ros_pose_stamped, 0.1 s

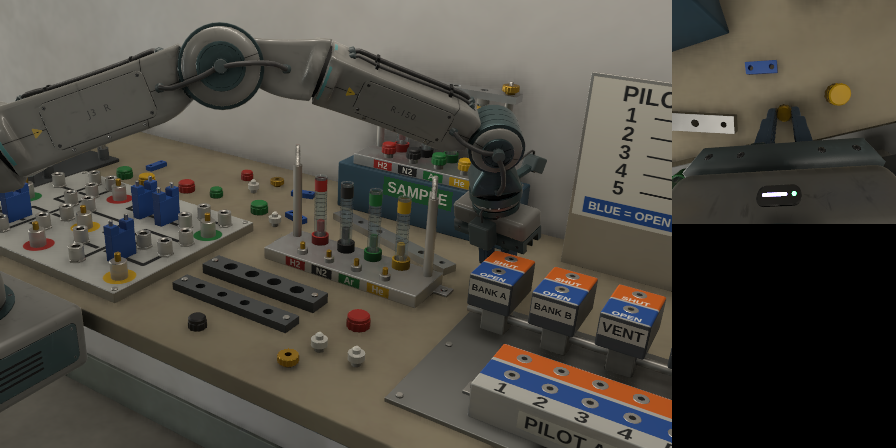R 580 -529 874, 25 -4 -97, -17 -98 0, 21. Base. Camera -357 -849 1369, 77 49 -40, 55 -83 3
pose: {position: {x: 0.5796, y: -0.5287, z: 0.8741}, orientation: {x: 0.988, y: -0.087, z: 0.130, w: 0.011}}
gripper: {position: 0.0214}
base: {forward: 0.0000, left: 0.0000, turn_left: 0.000}

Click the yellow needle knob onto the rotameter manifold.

pose: {position: {x: 0.5796, y: -0.5288, z: 0.8794}, orientation: {x: 0.988, y: -0.087, z: 0.130, w: 0.011}}
gripper: {position: 0.0000}
base: {forward: 0.0001, left: 0.0000, turn_left: 0.000}
